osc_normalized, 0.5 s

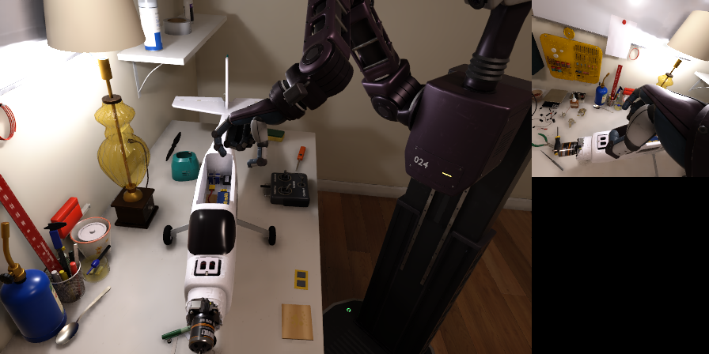R 563 -145 531, 40 13 -91, 38 -92 3, 26, tips 13 13 93, 13 66 92, 5 37 62, -8 34 55, -18 33 50. Camera 842 249 842, -54 -61 -58, -77 63 5

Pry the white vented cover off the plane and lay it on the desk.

[0.104, -0.240, -0.741, -0.018, 0.105, 0.447, 0.24, -0.006, -0.037, -0.023, -0.010, 0.041, -0.008, 0.003, 0.000, 0.009, 0.000, 0.003, 0.009, -0.001, 0.001, 0.009]
